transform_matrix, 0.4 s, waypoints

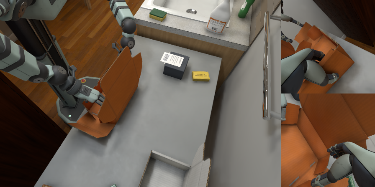R 358 -384 126, 5 -1 -100, 99 -9 5, 77, tips 11 -6 104, 18 84 105, 3 84 105, -11 84 103. L 402 -171 35, -1 0 -100, 34 94 -1, 32, tips 13 -20 104, 18 -65 105, 4 -65 105, -10 -63 102. Base. Camera 593 -722 773, -7 53 -84, 99 13 0
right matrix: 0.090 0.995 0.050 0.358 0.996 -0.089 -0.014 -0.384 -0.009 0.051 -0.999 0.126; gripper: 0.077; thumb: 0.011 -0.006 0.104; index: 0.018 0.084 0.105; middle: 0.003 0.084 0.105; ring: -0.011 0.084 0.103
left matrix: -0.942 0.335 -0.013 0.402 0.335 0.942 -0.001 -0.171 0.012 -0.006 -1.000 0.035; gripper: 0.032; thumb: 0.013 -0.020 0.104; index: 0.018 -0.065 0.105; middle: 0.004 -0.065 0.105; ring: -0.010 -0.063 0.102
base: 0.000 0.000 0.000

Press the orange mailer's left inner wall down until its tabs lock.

right matrix: 0.202 0.979 0.020 0.352 0.979 -0.201 -0.012 -0.404 -0.007 0.022 -1.000 0.125; thumb: 0.012 -0.006 0.105
left matrix: -0.942 0.335 -0.012 0.402 0.335 0.942 -0.001 -0.171 0.012 -0.005 -1.000 0.035; gripper: 0.018; thumb: 0.015 -0.049 0.093; index: 0.017 -0.047 0.101; middle: 0.004 -0.059 0.104; ring: -0.010 -0.059 0.101
